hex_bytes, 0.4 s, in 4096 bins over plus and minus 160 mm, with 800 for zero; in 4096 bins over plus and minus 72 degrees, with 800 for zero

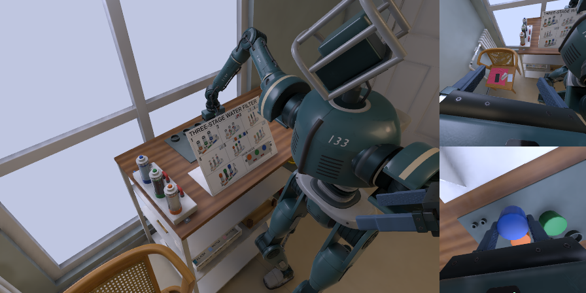R -61 796 1096, 1 100 0, -86 0 -51, 58. L 243 367 263, -70 60 39, 67 38 63, 110. Base. Camera 882, -3 64 77, 100 4 0

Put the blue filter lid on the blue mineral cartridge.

8C0B0D4C78068026BC812800800800800800800000800800800
